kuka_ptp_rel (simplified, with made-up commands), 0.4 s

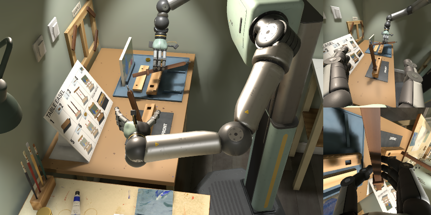R joints -8 73 -16 101 -54 16 10, 401 -353 179, 16 61 -77, -1 78 62, 14, tips 0 -17 144, 23 15 146, 0 15 146, -23 15 147. L joints 46 49 -46 70 -78 53 98, 535 187 356, -7 -99 -15, -100 7 -1, 126, tips 0 76 145, 23 -74 147, 0 -74 147, -23 -74 147. Torso joints 930. Base. Camera 540 1180 1249, -7 -75 -66, -99 12 -3

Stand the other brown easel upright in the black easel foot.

R: PTP_REL {A1 3.48, A2 -7.09, A3 3.53, A4 -1.33, A5 -4.99, A6 2.13, A7 27.58}
R: GRIP(0.0)
